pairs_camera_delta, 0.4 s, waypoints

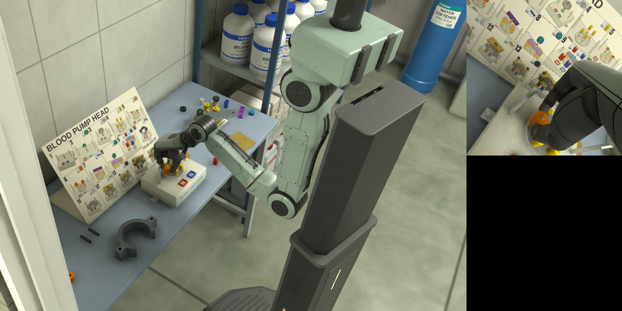R -235 38 1616, -11 72 69, -85 -43 31, 12, tips 20 34 149, 21 76 150, 8 54 76, -13 52 68. Base. Camera 1257, 10 -73 -68

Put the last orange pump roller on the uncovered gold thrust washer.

position x=+1 y=-9 z=-10 grip=+7 thumb thumb_x=+0 thumb_y=-5 thumb_z=+0 index index_x=-1 index_y=+6 index_z=+0 middle middle_x=+0 middle_y=-2 middle_z=+8 ring ring_x=+0 ring_y=-3 ring_z=+8
